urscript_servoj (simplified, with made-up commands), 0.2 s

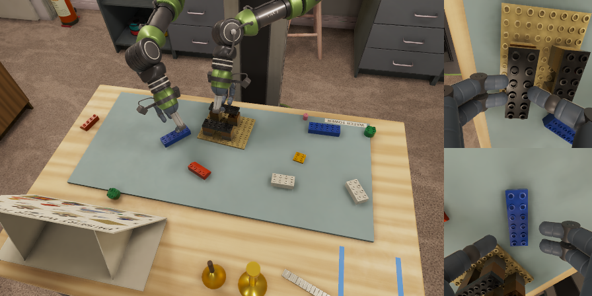R joints -1 -4 90 34 -62 120, 475 -158 69, 0 0 -100, -63 -78 -1, 47, tips 0 -33 129, 12 31 131, -12 32 131. L joints -47 -9 95 -32 -58 -128, 374 -17 72, 3 2 -100, 99 -10 2, 21, tips 0 19 129, 12 -19 131, -12 -19 131. Torso joints 728. Base. Camera 1065 198 816, -57 -20 -80, -24 97 -6
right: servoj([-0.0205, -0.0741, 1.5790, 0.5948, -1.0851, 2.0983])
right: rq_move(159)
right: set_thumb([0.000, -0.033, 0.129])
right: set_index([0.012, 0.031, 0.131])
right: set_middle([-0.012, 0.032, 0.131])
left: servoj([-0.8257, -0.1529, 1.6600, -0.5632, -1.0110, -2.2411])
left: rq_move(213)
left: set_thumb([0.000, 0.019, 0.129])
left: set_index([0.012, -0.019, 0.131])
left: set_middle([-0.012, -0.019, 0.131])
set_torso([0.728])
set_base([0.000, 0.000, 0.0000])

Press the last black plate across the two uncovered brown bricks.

right: servoj([-0.0235, -0.0752, 1.5812, 0.5926, -1.0838, 2.1010])
right: rq_move(160)
right: set_thumb([0.000, -0.033, 0.130])
right: set_middle([-0.012, 0.031, 0.131])
left: servoj([-0.8265, -0.1526, 1.6593, -0.5640, -1.0107, -2.2398])
left: rq_move(242)
left: set_thumb([0.000, 0.011, 0.125])
left: set_index([0.012, -0.014, 0.129])
left: set_middle([-0.012, -0.013, 0.128])
set_base([0.000, 0.000, -0.0001])
